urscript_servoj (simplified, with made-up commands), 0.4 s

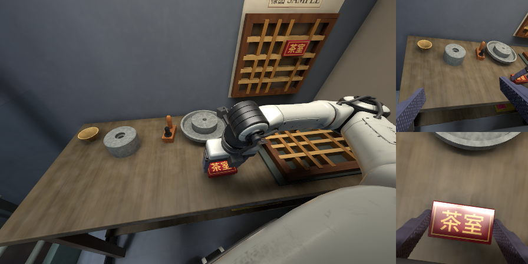R joints 75 59 -75 142 -108 99 95, 350 -226 844, 25 -7 -97, -27 -96 0, 104. L joints -15 66 87 129 -53 101 27, 274 334 1132, 64 -54 -55, -39 -84 37, 128. Torso joints 272. Base. Head -26 42. Camera 145 -36 1248, 67 -32 -67, -43 -90 0
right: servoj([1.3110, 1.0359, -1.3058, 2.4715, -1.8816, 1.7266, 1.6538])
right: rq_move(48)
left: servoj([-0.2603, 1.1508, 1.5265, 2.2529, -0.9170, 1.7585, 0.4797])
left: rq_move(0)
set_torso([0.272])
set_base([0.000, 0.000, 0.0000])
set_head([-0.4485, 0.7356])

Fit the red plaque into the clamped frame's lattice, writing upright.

right: servoj([1.4011, 1.2678, -1.1536, 2.4509, -1.6655, 1.7421, 1.4169])
right: rq_move(68)
set_base([0.000, 0.000, 0.0004])
